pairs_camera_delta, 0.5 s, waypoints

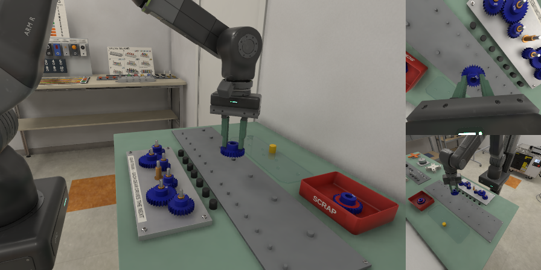R 74 18 605, -2 93 35, -95 -13 29, 29. Base. Camera 323, 3 -93 -35

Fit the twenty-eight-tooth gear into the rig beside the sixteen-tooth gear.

position x=-183 y=+7 z=-21 rotation rx=+0.1 ry=-1.2 rz=-0.2 grip=-29 | base forward=+0 left=+0 turn_left=+0.0
